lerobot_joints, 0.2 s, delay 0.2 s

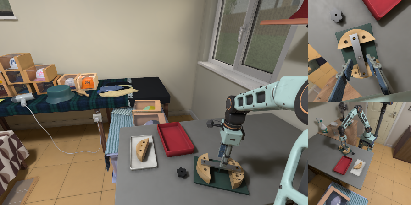R joints 40 29 30 99 -17 57 -83, 503 -145 1070, 0 -1 -100, 98 -18 0, 47. Torso joints 437. Base. Camera 11 140 1602, 89 5 -46, 6 -100 0
{"j1.pos": 39.9, "j2.pos": 28.6, "j3.pos": 30.2, "j4.pos": 98.9, "j5.pos": -17.1, "j6.pos": 57.0, "j7.pos": -83.0, "grip.pos": 34, "t1.pos": 436.5, "forward.pos": 0.0, "left.pos": 0.0, "turn_left.pos": 0.0}

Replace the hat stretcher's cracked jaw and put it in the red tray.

{"j1.pos": 39.0, "j2.pos": 30.9, "j3.pos": 29.0, "j4.pos": 100.6, "j5.pos": -18.7, "j6.pos": 53.1, "j7.pos": -81.9, "grip.pos": 34, "t1.pos": 436.5, "forward.pos": 0.0, "left.pos": 0.1, "turn_left.pos": 0.0}
